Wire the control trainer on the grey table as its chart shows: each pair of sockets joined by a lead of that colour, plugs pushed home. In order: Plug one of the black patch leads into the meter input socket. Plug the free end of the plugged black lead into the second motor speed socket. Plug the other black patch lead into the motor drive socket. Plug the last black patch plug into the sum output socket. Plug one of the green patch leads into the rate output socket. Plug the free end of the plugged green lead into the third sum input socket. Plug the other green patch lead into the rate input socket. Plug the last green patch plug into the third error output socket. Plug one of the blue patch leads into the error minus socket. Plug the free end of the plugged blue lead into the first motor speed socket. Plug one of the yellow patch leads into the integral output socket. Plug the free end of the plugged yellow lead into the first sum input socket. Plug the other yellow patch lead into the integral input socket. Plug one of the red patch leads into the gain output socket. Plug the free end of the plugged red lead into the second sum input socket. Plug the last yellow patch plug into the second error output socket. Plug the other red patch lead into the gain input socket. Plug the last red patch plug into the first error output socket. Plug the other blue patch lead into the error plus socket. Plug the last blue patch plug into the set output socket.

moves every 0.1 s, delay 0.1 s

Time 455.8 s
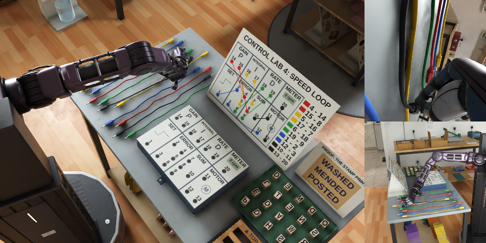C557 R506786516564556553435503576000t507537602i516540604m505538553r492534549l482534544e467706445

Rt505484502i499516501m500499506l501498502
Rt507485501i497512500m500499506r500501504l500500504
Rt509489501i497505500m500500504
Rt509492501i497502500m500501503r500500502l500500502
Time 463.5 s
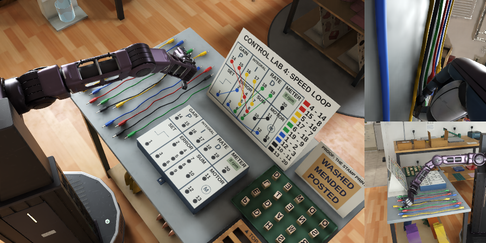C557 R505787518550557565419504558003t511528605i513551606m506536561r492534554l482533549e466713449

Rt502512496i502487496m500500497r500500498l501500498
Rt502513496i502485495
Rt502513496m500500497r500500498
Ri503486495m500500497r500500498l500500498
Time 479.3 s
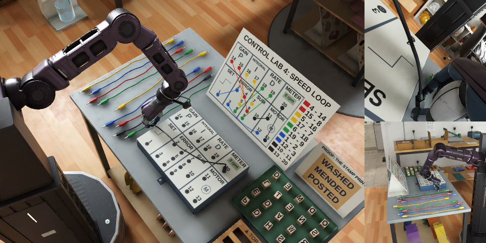C557 R472781434487599498419488442006t513526604i513553605m505537563r492534555l482532550e455689461

R499499500t500504500i500495500
Rt500504500i501494500
Ri501496499
Rt501508497i501492497m500500498r500500499l500501499
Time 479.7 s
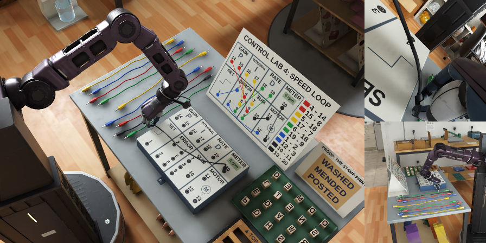C557 R472781434487599497419488442003t512528605i513550606m505537563r492534555l482532550e455689461

Rt502513495i502487495m500500497r500500497l501500498
Rt502514495i502487495l501500498
Rt502514495i503486495m500500497r500500498l501500498
Rr500500498l501500498
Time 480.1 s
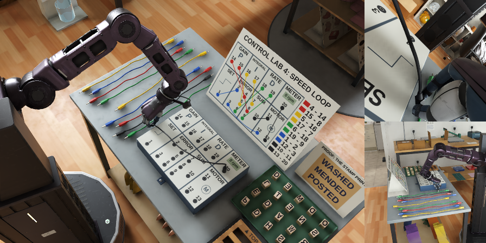C557 R472781434487599498419488442001t513529604i513549606m505537560r492534553l483533548e455689461

Rm500500497r500500498l500500498
Rr500500498l500500498
hold
Rm500500498r500500498l500500498
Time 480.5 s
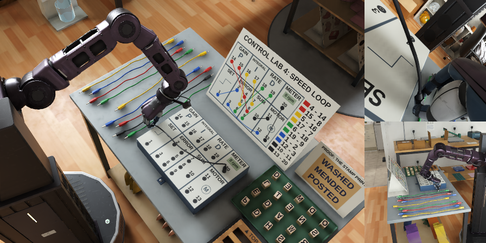C557 R472781434487599497419488442001t512530604i515549606m505537557r492534550l482533546e455689461

R499497499500500499500
R499493499501500498500
R500487497501499496500t503513496i500485494m500500498r500501499l500501499
R502482493501499493500e489485506
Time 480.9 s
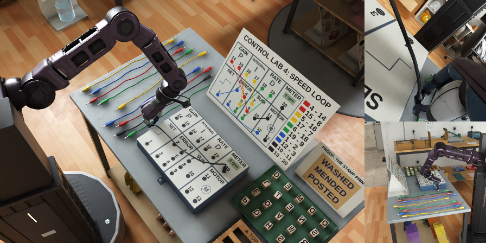C557 R472780434489599498419490442001t512530604i515549606m505537555r492534549l482533544e455687461

R504476488501498491500
R506472483500498490500i503486495m500501499r499501499l500501499
R509470478499498488500
R512468472497497487500
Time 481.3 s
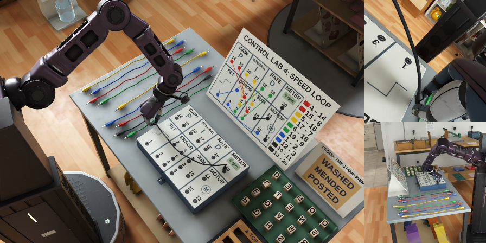C557 R475770428502600499420501440001t513529604i514549606m505538553r492535548l482534543e450679463

R515469466495497487500
R518472460493497487500
R521478456491497488500
R522484453489498489500
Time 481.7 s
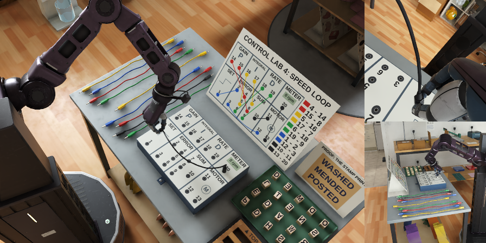C557 R482758413521597492424511436002t513530604i515549606m505538553r491536547l482535543e445672462

R524490451488498491500e516519496
R525495449487498492500
R526498448487499492500
R525502449487500493500
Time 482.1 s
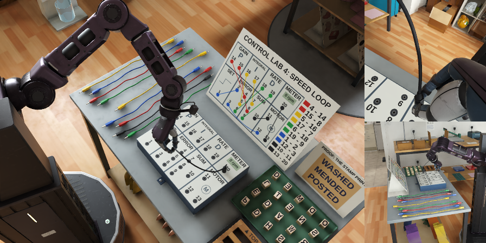C557 R493754391533592477427509433002t513530604i515549606m505538553r491536547l482535543e451678460

R523505452488500494500
R521507457490500495500
R519508463492500496500t503513495
R516509469493500498500e516538486
